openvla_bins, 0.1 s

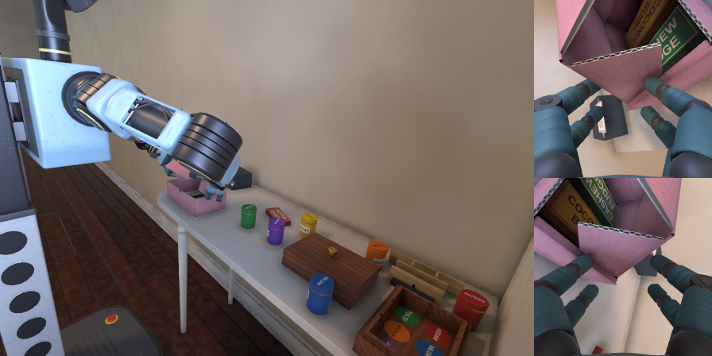R -184 25 947, -23 14 96, 18 -97 19, 59, tips 19 -39 131, 19 36 131, -19 37 131, -19 -37 131. L -348 -36 1098, 82 57 -1, -56 81 18, 43, tips 19 29 131, 19 -29 131, -19 -29 131, -19 29 131. Base. Camera 1217, 10 -94 -32

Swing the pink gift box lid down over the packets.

129 125 126 121 130 131 157 128 129 128 128 128 128 128 128 128 128 128 128 128 128 128 128 128 128 63 128 128 128 128 128 128 128 128 128 128 128 128 128 128 128
